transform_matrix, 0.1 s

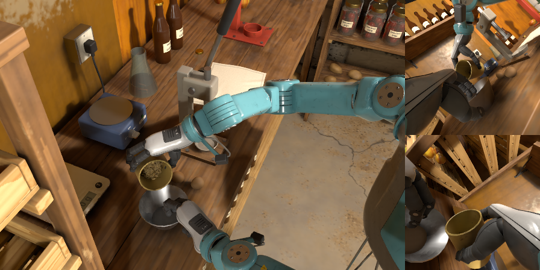R 598 -400 113, 31 -22 -93, 94 -9 34, 72, tips 16 4 125, 21 90 125, 4 91 125. L 572 -276 49, 21 -55 -81, -30 75 -59, 37, tips 15 -21 124, 21 -73 125, 4 -73 125. Camera 703 201 826, -26 -65 -71, -93 36 1
right matrix: 0.159 0.938 0.309 0.598 0.972 -0.093 -0.218 -0.400 -0.176 0.335 -0.926 0.113; gripper: 0.072; thumb: 0.016 0.004 0.125; index: 0.021 0.090 0.125; middle: 0.004 0.091 0.125
left matrix: -0.929 -0.303 0.215 0.572 -0.371 0.750 -0.548 -0.276 0.005 -0.588 -0.808 0.049; gripper: 0.037; thumb: 0.015 -0.021 0.124; index: 0.021 -0.073 0.125; middle: 0.004 -0.073 0.125

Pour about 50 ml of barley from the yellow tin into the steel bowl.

right matrix: 0.147 0.941 0.305 0.595 0.967 -0.072 -0.243 -0.403 -0.207 0.331 -0.921 0.111; gripper: 0.057; thumb: 0.017 0.038 0.120; index: 0.020 0.068 0.124; middle: 0.004 0.078 0.124
left matrix: -0.927 -0.303 0.219 0.574 -0.374 0.749 -0.548 -0.278 0.002 -0.590 -0.808 0.046; thumb: 0.016 -0.021 0.124; middle: 0.004 -0.074 0.125
